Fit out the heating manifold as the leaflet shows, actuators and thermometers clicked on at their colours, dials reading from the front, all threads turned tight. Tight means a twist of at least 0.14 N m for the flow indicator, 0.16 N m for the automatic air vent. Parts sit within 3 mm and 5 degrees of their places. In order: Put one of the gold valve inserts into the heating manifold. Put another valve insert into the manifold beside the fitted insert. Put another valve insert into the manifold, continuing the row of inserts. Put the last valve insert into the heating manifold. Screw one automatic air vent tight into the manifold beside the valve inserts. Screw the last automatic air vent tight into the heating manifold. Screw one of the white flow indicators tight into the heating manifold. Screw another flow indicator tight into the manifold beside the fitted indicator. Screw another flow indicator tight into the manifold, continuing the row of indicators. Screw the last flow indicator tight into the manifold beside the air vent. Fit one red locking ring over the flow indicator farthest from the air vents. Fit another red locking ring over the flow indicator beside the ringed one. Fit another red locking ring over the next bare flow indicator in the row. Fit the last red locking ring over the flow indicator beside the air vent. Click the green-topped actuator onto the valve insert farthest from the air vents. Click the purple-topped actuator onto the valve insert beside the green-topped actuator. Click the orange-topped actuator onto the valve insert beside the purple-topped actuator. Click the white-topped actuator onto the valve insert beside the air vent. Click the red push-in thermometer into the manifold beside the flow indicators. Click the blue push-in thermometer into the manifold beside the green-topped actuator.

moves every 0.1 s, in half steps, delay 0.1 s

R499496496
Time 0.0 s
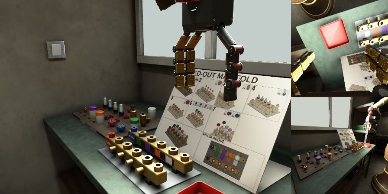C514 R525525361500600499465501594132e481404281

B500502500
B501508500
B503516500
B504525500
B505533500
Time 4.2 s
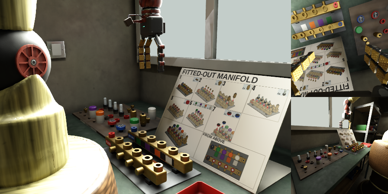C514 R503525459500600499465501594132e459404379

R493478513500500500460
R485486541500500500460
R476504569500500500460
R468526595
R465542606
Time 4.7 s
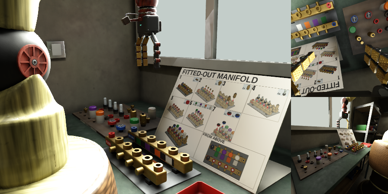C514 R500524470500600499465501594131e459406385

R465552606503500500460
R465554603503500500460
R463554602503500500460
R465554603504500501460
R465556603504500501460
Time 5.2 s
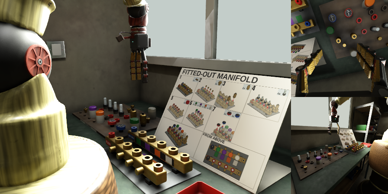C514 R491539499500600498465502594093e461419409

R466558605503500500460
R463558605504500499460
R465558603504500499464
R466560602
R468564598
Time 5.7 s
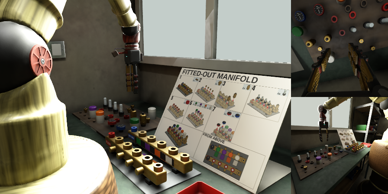C514 R482555528500600498465502594047e460439432

R472564585
R477560568
R485550547
R489540528
R494526514
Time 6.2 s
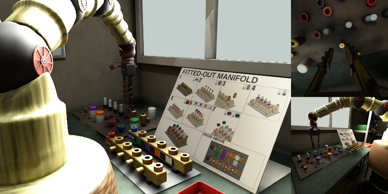C514 R476571547500600498465502594034e458464448

R499516504
hold
R499500496501500501500
hold
hold
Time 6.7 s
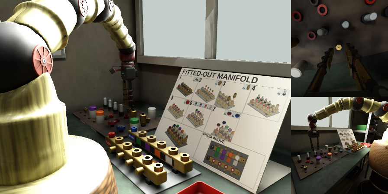C514 R475575548500600499465501594034e458469450

hold
hold
R499494496
R499490493
hold
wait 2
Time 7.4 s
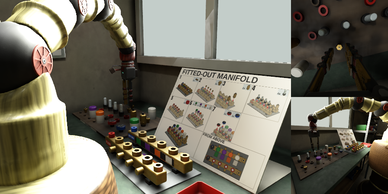C514 R475574548499600499465500594034e458468450

hold
R496506496
R493514493
R494522492
R499522496
R499520496
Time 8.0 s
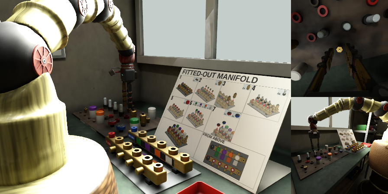C514 R475578547500600499465500594034e458469450

R499512496
R499504496
R499498496
R499496496500500500481
hold
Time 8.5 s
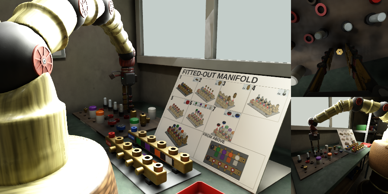C514 R475581547499600499465500594034e458471451

hold
hold
hold
hold
hold
hold
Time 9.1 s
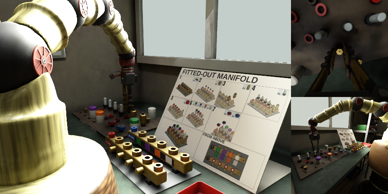C514 R475581547499600499465501594020e458471451

hold
hold
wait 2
R500482497
R500466497
R499438496
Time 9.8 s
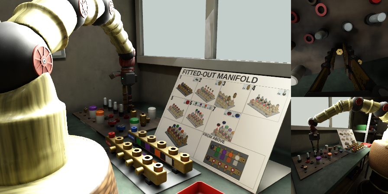C514 R475581547499600499465501594020e458471451

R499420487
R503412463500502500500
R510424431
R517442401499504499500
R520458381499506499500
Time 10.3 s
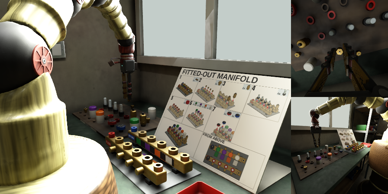C514 R476563540500600500466500594020e458454443

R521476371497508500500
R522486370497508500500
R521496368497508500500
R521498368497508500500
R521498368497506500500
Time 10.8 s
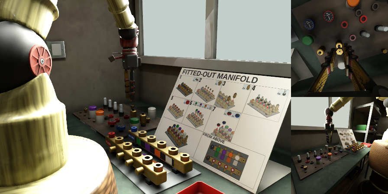C514 R481557508500600500472500596020e459430422

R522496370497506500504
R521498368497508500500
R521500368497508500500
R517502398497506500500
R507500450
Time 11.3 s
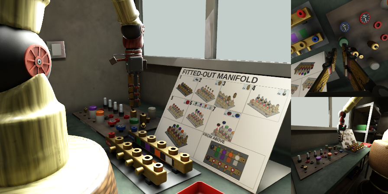C514 R487558474500600500478500598015e460417401

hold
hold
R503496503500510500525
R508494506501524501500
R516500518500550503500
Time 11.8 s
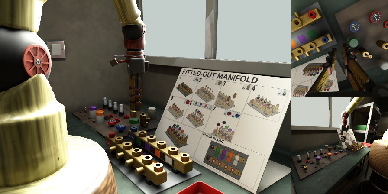C514 R488558468500600499482501598015e461416398

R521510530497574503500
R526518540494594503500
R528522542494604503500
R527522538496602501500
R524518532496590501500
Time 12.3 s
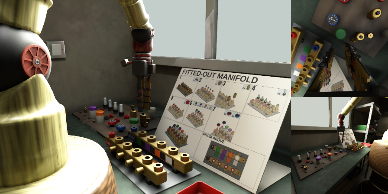C514 R494562477496600497549505587034e466422407

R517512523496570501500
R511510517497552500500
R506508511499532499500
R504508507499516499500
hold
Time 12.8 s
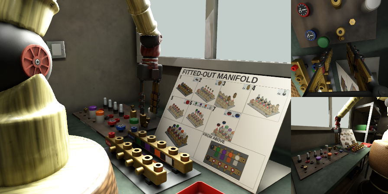C514 R499567484493600496589508545040e471428414

hold
hold
hold
R496510510
R493524521
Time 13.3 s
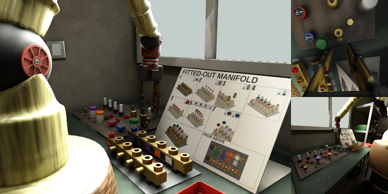C514 R499567484493600496590508543040e471429414

R493538521
R496542516
R494542503
R494534497503500500500
R494526494
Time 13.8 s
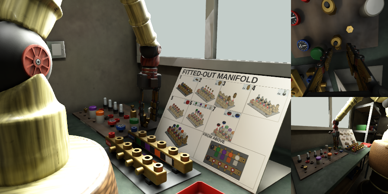C514 R498577489493600495590508543040e472436421

R496522496
R497514497
R499508499
R503500500
R506494500
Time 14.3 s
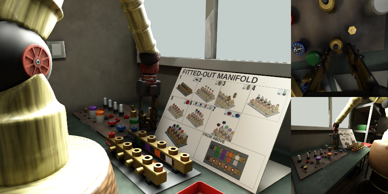C514 R497583489493600496590508543040e473439423

R507488501
R507488501
R506490500
R504492499
hold
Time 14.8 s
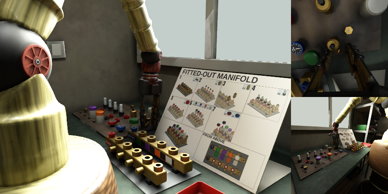C514 R499582489493600496590508543040e473439423

hold
hold
hold
R503494500
R507494501
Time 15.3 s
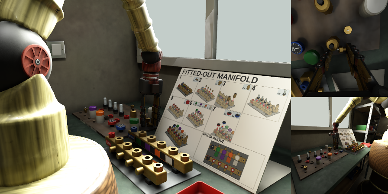C514 R500582489493600496590508543040e474439423

R511494503
R516496504
R518496507
R521498510
R524496516
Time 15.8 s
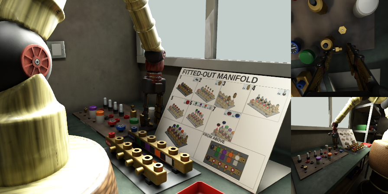C514 R503582491493600496590508543040e475440423

R528496520
R531496520
R530496518
R524496516
R520496514
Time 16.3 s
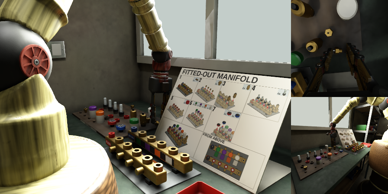C514 R511582496493600496590508543040e479444426

R513494510
R507496504
hold
hold
hold
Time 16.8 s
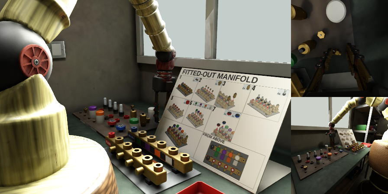C514 R514582499493600496590508543040e481447428

R497492497
R494486497500500500494
R494476497500496500500
R496470496501490499500
R493466496500464494500
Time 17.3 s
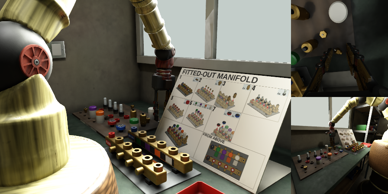C514 R514579499493600496589508545037e480445427

R489466494497434492500
R483478494497416489500
R482492493499412487500
R484500493501426490500
R490500493501444493500
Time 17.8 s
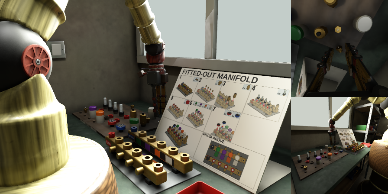C514 R510574498505600495545502589034e474440425

R494500494500466497500
R494504494500482500500
R497502497500492500500
hold
hold
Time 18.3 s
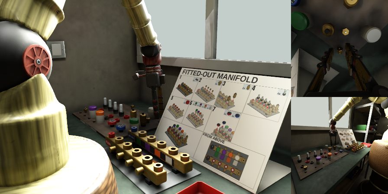C514 R509576498508600497523501597034e472439424

hold
R500504497
R500512497
R500522497500498500500
R500524497
R499522496
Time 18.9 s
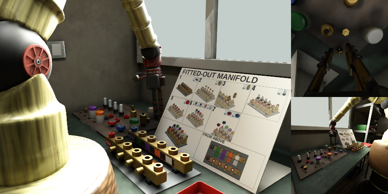C514 R509578498508600497523501597034e473440425

R499516496
R500510497
R499506499
R499500499
hold
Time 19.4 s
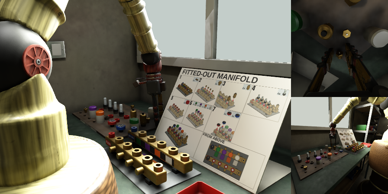C514 R510584498508600497523501597034e474443427

R499496496503500500480
hold
R499496496500500500500
hold
R499496499
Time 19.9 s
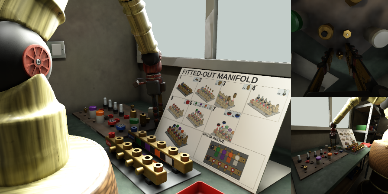C514 R510584497508600497523501597034e474443427

hold
hold
hold
hold
hold
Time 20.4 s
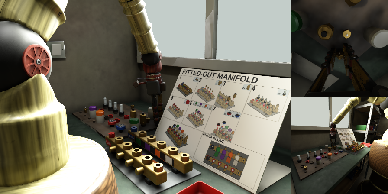C514 R510584497508600497523501597020e474443427

hold
hold
R499482499
R499464499
R499434499
R497412497
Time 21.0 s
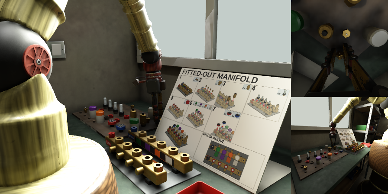C514 R510581498508600497523501597020e473441426

R489406497
R476418496500502506500
R458440494503504514500
R439460496506508525500
R419480493509510534500
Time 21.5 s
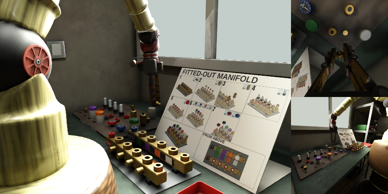C514 R505561497504600499524500597020e469430418

R407490492511512540500
R400502490513514544500
R397508490514514545500
R397516490517514545500
R395518492518514544500
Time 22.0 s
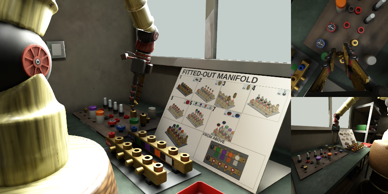C514 R483559496475596508533501594020e468427413

R395522489518512544500
R395522489520512542500
R394524490520514542500
R393528489520514542500
R395532489521514541500
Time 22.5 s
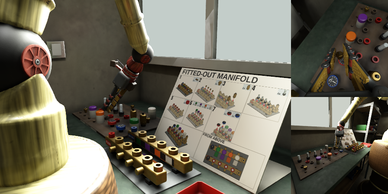C514 R453566494441575529545501589020e468431413

R401534489523514537500
R417536490520512531500
R432534492517510525500
R449534492511506517500
R462534493507504510500
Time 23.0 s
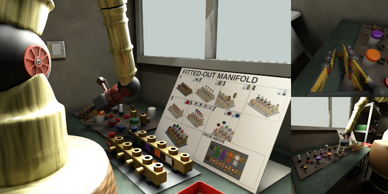C514 R430574493426548547554501584020e466445419

R477528494
R490518496
R497508497
hold
R497496497500500500500
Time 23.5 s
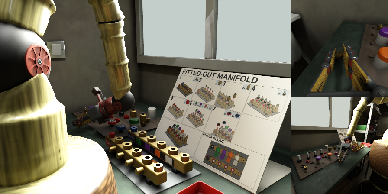C514 R424581492425543550555501583020e465453423

R499496496
hold
R500502497
R499508499
R499510499
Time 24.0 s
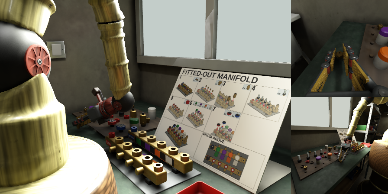C514 R424581492425543550555501583020e465453423

R499508499
R500504497
R500502497
R500500497
hold
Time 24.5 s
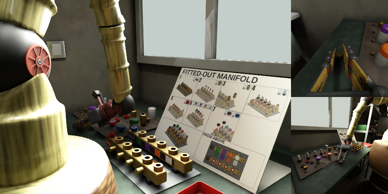C514 R424584492424543550555501583020e465455424

hold
R499502499500500500513
hold
hold
hold
hold
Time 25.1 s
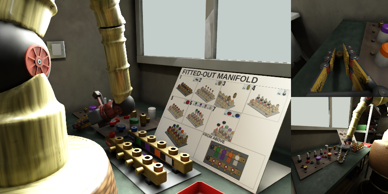C514 R424585492424543550555501583025e466456425

R499496496
hold
hold
R500482497
R500466497499500499500
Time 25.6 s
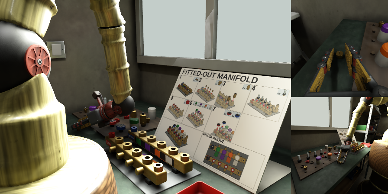C514 R424585492424543550555501583033e466456424

R499454499499500496500
R497454497494500492500
R496462499487498482500
R494470500479498468500
R493470501472498458500
